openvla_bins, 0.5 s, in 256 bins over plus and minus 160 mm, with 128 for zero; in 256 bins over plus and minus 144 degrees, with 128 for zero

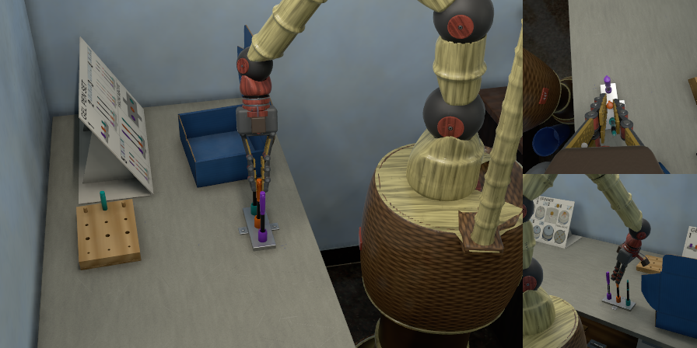R -6 20 1682, 3 97 25, -99 6 -9, 12. Base. Camera 1193, 0 -79 -61

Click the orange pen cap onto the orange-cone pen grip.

128 129 129 128 128 128 52 128 128 128
